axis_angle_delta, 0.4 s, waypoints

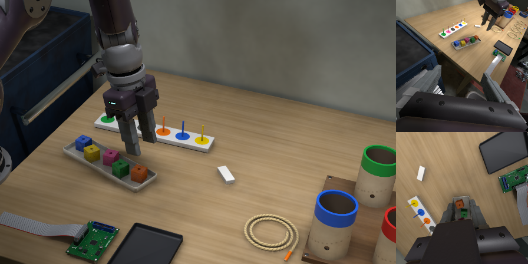R 421 -336 113, -1 -20 -98, -92 39 -7, 38. L 373 47 176, 32 -73 -60, -91 -42 2, 94. Camera -555 -598 782, 83 13 -54, 19 -98 6

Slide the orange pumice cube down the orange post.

right position: 2.6 1.2 -4.5; rotation: -0.65 0.50 0.57 17.2
left position: 0.0 0.0 0.0; rotation: -0.74 -0.41 -0.54 0.1
